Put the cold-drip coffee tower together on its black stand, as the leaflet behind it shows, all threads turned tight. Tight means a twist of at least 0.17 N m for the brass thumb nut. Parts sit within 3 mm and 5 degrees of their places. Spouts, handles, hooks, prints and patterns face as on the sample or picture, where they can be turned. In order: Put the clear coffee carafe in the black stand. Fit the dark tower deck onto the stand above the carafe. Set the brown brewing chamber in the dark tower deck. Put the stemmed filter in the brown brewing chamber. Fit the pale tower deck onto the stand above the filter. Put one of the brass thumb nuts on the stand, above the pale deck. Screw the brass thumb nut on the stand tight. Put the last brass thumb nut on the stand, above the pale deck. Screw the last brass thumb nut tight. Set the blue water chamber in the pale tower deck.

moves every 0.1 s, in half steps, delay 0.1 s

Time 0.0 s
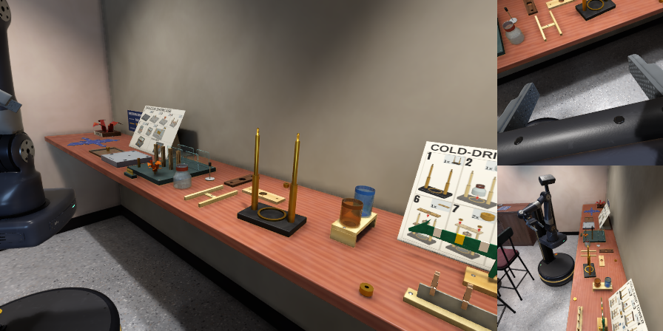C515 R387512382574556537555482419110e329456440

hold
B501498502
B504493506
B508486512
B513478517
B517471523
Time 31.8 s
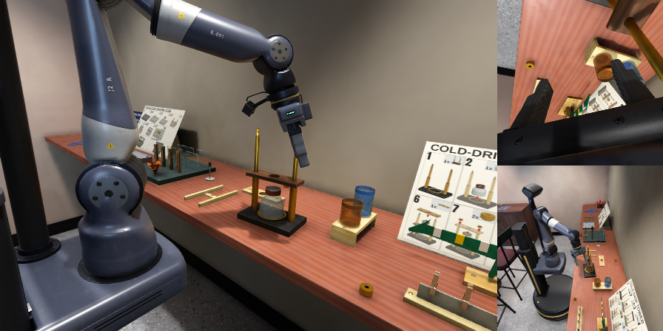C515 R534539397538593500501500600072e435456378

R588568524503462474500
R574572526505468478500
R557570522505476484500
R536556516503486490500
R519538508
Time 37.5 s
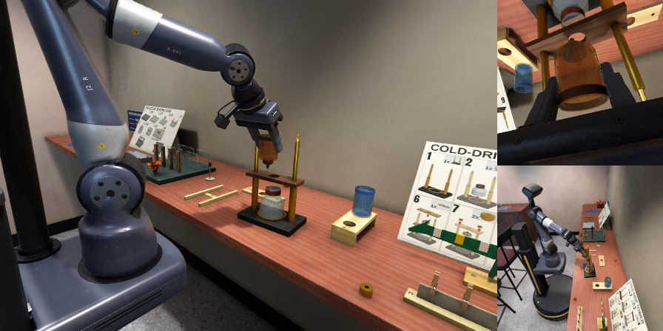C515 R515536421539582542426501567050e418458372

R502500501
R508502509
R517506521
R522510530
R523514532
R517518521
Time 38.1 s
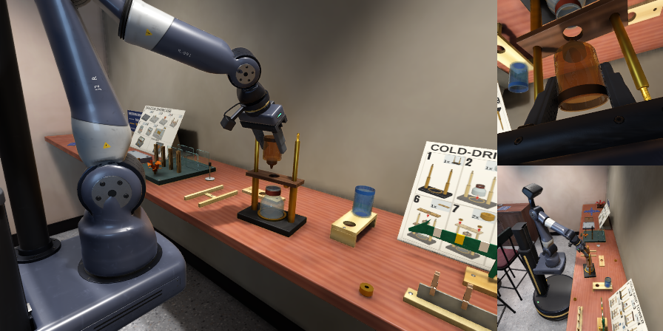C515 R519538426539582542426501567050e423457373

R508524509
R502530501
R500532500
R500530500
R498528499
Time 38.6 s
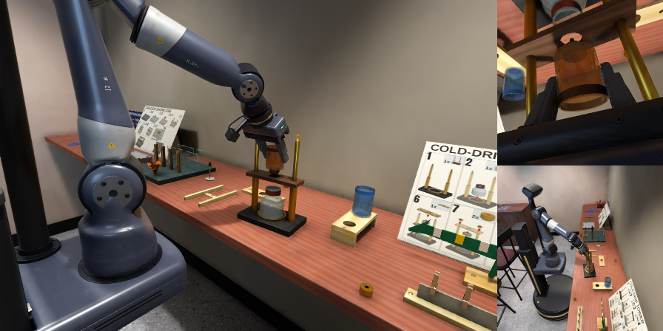C515 R521545429539582542426500567050e429456375

R501520498
R501514498
R500508500
hold
hold
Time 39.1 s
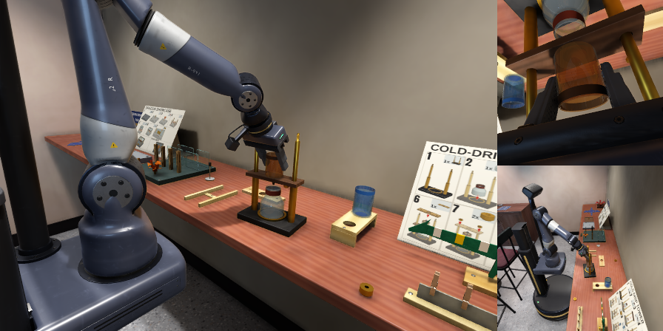C515 R521550429539582542426501567050e432456376

hold
R501498498500500500513
hold
hold
hold
hold
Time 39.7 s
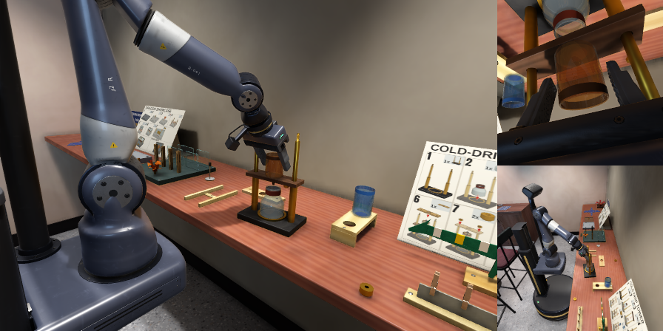C515 R521550428539582542426501567063e432456376

hold
hold
hold
R500502500
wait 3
R497490495
R492478488
R482464481
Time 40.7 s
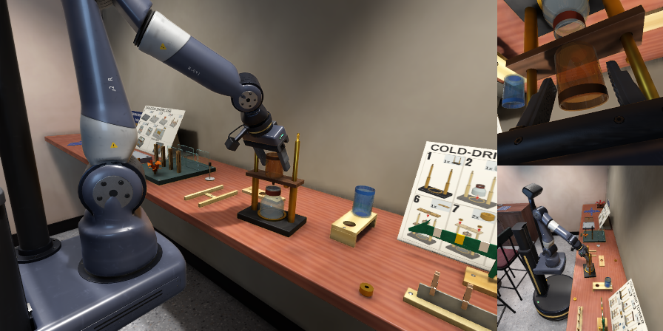C515 R520549428539582542426501567063e432456376

R477452477500500500496
R474448474
R471452479500498500496
R458470498500492500496
R445490518500486500500
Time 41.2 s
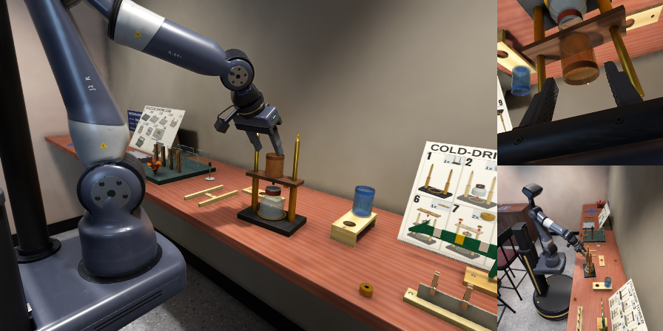C515 R514537422539582542425501567058e418458371

R432512538499482502496
R422528550500480500500
R418536555502480501496
R421536557502480501500
R429532566500480500496
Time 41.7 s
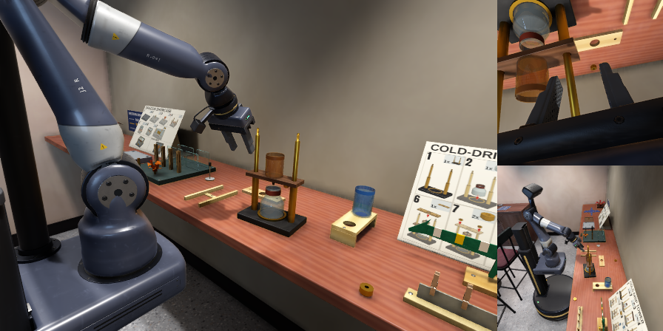C515 R495541433531582548416501554047e411460362

R437528575500482500500
R447524586502482501496
R456520593502482501500
R464516597502482501496
R467514599502482501500
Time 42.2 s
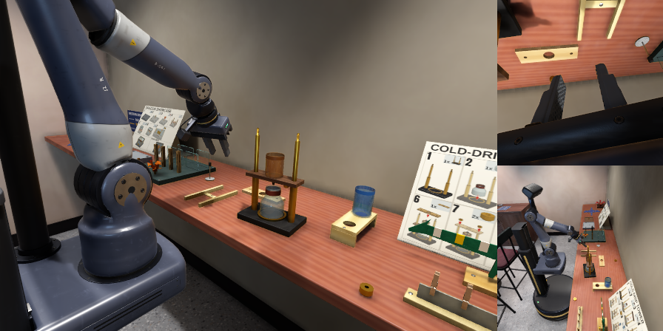C515 R479548454523582553408501539039e424458363

R467516599500484500500
R467518599500484500500
R466518601502482501500
R465520598502482501500
R467522596502482501497
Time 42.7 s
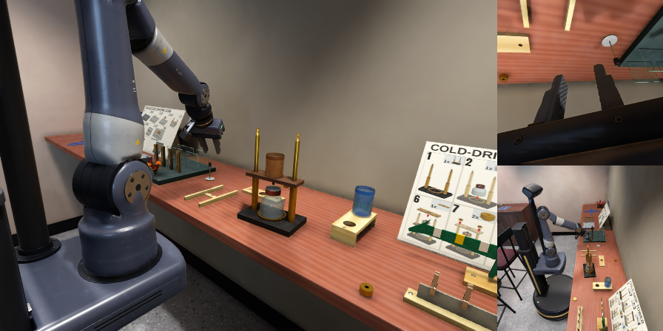C515 R470553481514582555403501524035e436456383

R470528596502482501500
R478538582503484500500
R486546563503488500500
R493540541
R499528520500498500500
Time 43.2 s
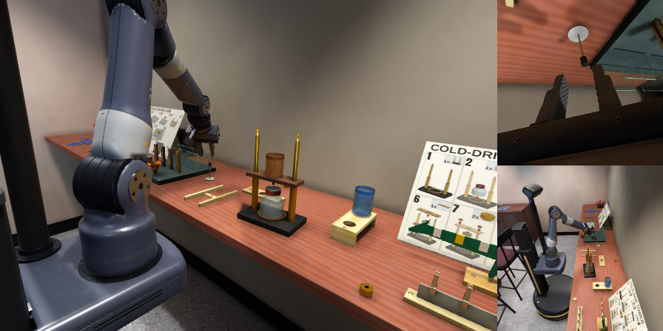C515 R463562503506582557400501509032e442461406

R502514507
hold
hold
hold
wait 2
R501496496
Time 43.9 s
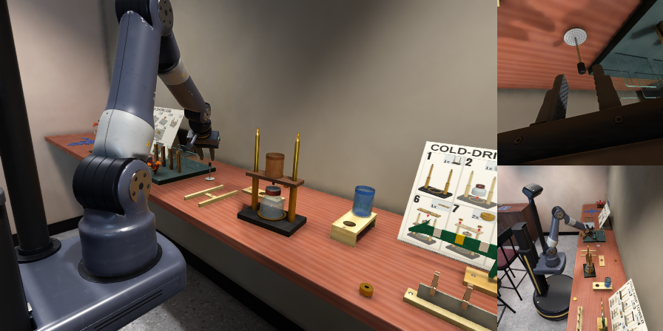C515 R462566507505582557400501508032e443463411

hold
R501498498
hold
hold
R501502506502500501493
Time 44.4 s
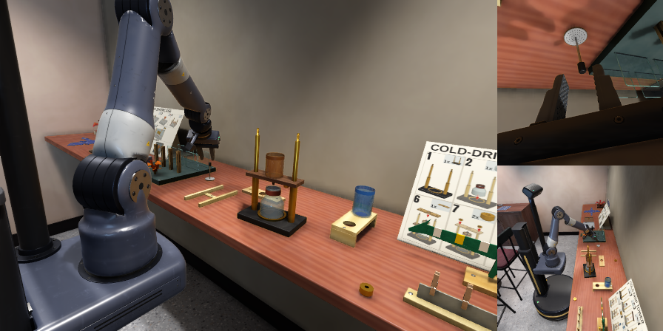C515 R463566506505582557400501508032e443463410

R503508515
R504518527
R504524534
R503528528
R502524520
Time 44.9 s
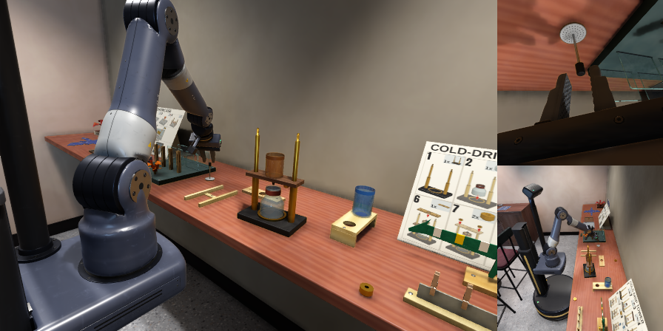C515 R463570513505581558400500508025e444466417

R502518514
R501512508
R500506503
hold
hold
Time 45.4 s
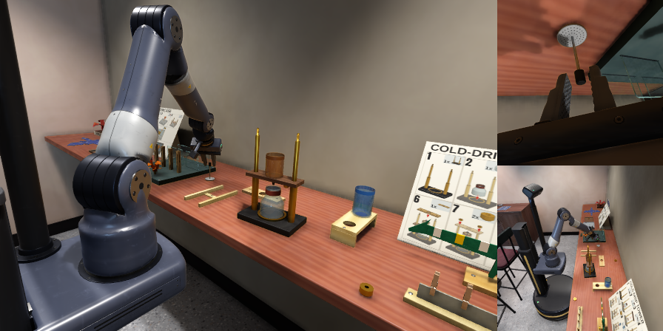C515 R464575516505581558400500508025e445469422

R501498498500500500484
hold
hold
hold
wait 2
R500486497500500500497
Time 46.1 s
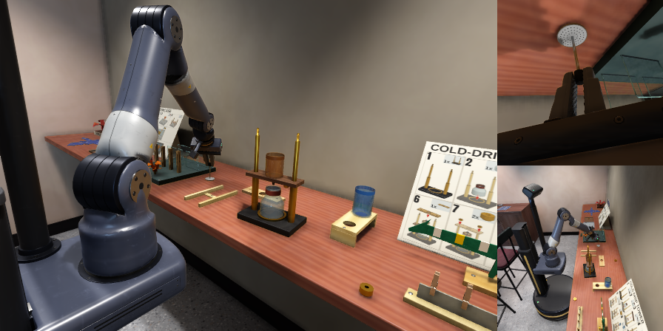C515 R464574516505581558400500508011e445469422

R500470497
R504452495
R510438487500504500500
R528430468500514500500
R544432448500522500500
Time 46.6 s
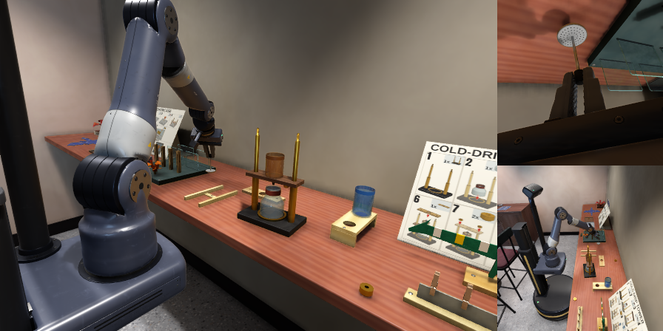C515 R465563514507582557401500511010e444465416

R557440435500526500500
R562446429500526500500
R564448426500526500500
R567450423500526500500
R567450423500526500500
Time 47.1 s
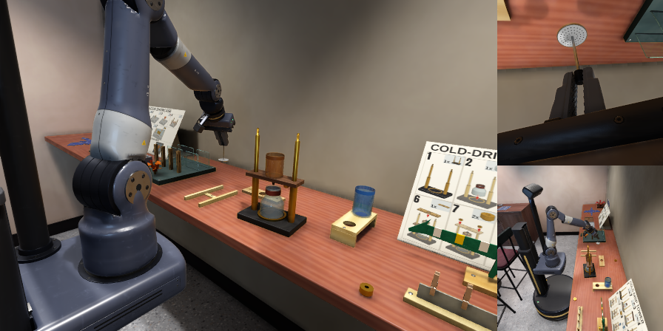C515 R481548496520581555406500534010e442459397

R565452422500526500500
R564454423498526499500
R565456422498526499500
R566454420500526500500
R565454422500526500500
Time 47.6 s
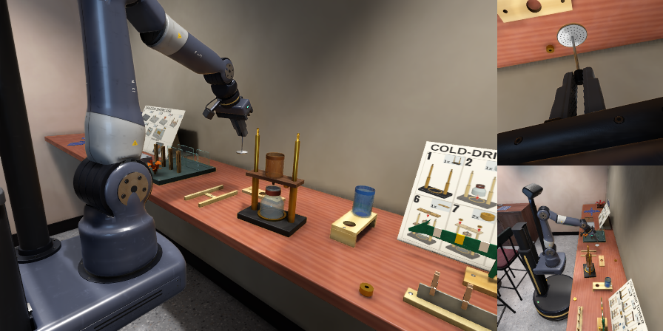C515 R498535475532581548417500555010e437456382

R565454422500526500500
R564458420500526500500
R557460415498526499500
R551462410498526499500
R537470402500528500500
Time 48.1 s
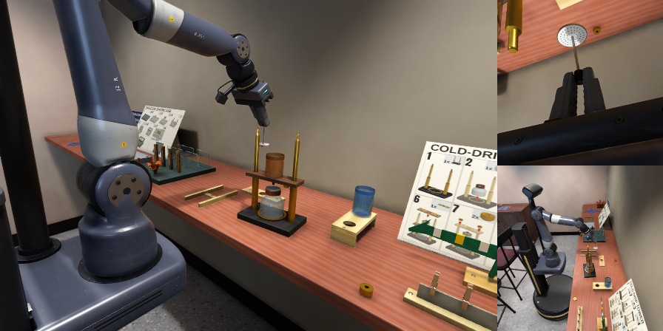C515 R514524452543582539432500574010e430456373

R524480396500526500500
R507488401498522499500
R497494411498518499500
R494498434500510500500
R494500459
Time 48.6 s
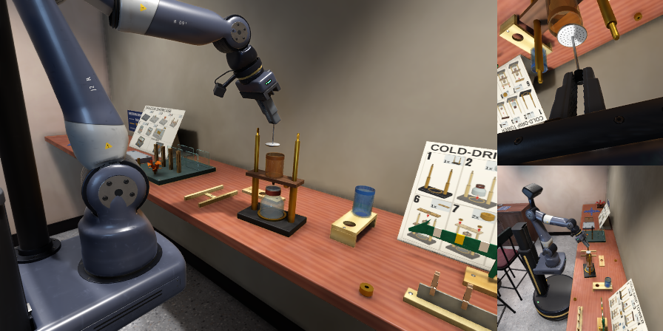C515 R518519426550581530449500586010e417458367

R497502482
hold
hold
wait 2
R501500498500502500500
R505502504
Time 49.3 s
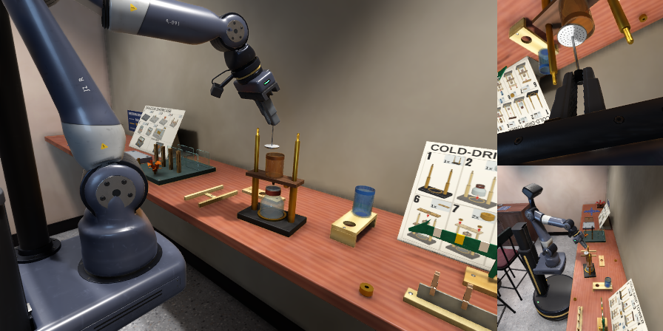C515 R517520423550581530449500586010e414459366

R510504516
R515510522
R515516520
R510524513
R505530504
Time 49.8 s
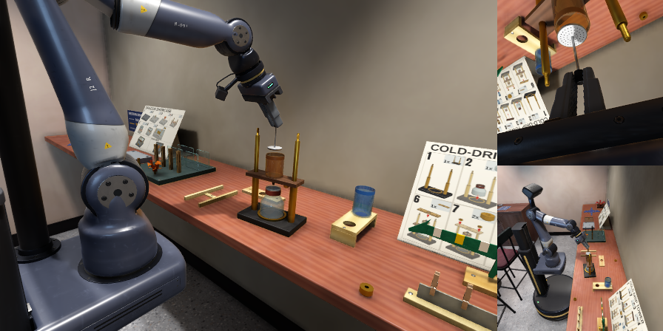C515 R520522427550581529450500586010e418458368

R501534498
R498536499
R500536500
R500536500
R501534498
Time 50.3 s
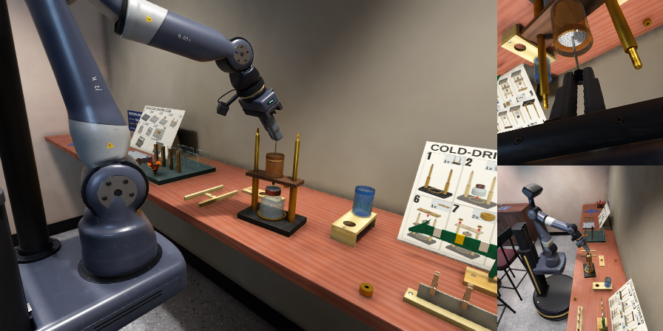C515 R520531427550581529450500586010e421457370

R500530500
R500524500
R498518499
R501512498
hold
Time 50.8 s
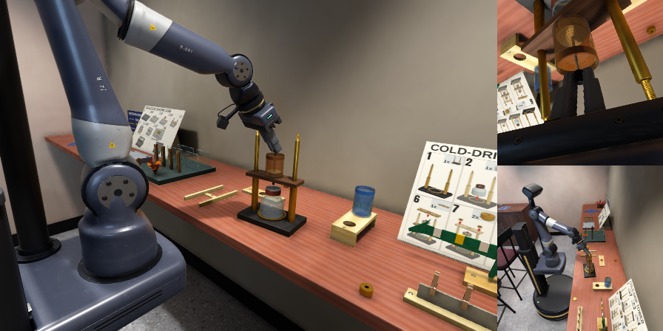C515 R520539427550581529450500586010e424457371

hold
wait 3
R499500502
hold
hold
hold
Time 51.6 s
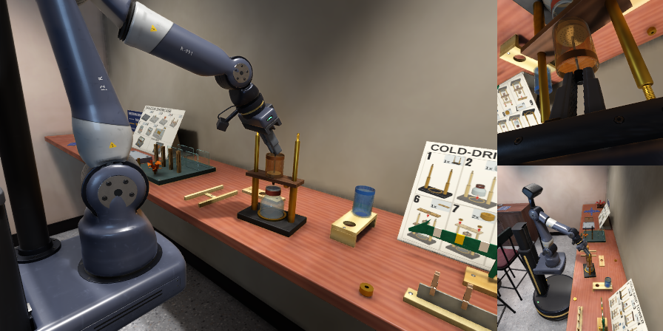C515 R520539428550581529450500586010e424457371

R501500498499500502512
hold
hold
hold
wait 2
R492490497
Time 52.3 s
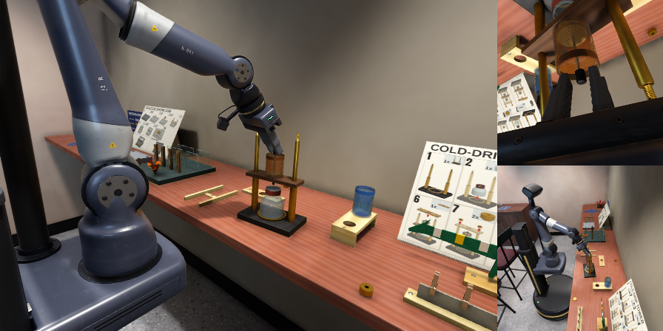C515 R520539427550582529450500586022e424457372

R486476492
R477460487
R471452485500498500500
R467448487499490502500
R469452493496480505500
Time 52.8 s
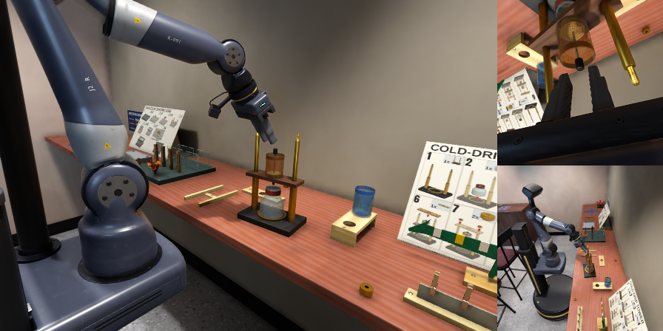C515 R514530425549582530448500586022e417458367

R472458506493466509500
R477466520490454513500
R478478537486440514500
R482492552482428513540
R492516565478422511540
